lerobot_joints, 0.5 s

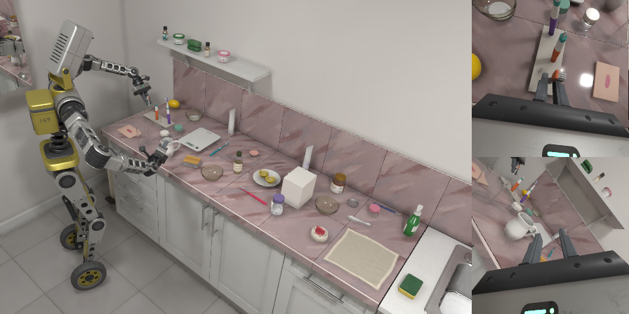R joints 38 86 -74 101 31 46 154, 442 -309 171, 64 76 1, 32 -28 90, 34. L joints 87 55 -105 71 -47 53 -71, 557 279 108, 24 -59 -77, -93 -37 -1, 11. Torso joints 469. Base. Camera -152 -1943 1325, 44 69 -57, 87 -49 8
{"right_j1.pos": 37.8, "right_j2.pos": 86.5, "right_j3.pos": -73.6, "right_j4.pos": 100.5, "right_j5.pos": 30.6, "right_j6.pos": 46.4, "right_j7.pos": 153.6, "right_grip.pos": 31, "left_j1.pos": 87.4, "left_j2.pos": 55.4, "left_j3.pos": -104.7, "left_j4.pos": 71.2, "left_j5.pos": -46.9, "left_j6.pos": 53.5, "left_j7.pos": -71.0, "left_grip.pos": 10, "t1.pos": 468.7, "forward.pos": 0.0, "left.pos": 0.0, "turn_left.pos": 0.0}

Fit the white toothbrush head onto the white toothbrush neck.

{"right_j1.pos": 37.7, "right_j2.pos": 86.4, "right_j3.pos": -73.7, "right_j4.pos": 100.5, "right_j5.pos": 30.6, "right_j6.pos": 46.5, "right_j7.pos": 153.4, "right_grip.pos": 31, "left_j1.pos": 100.2, "left_j2.pos": 58.9, "left_j3.pos": -115.7, "left_j4.pos": 89.0, "left_j5.pos": -62.5, "left_j6.pos": 37.2, "left_j7.pos": -33.7, "left_grip.pos": 0, "t1.pos": 469.5, "forward.pos": 0.0, "left.pos": 0.0, "turn_left.pos": 0.0}
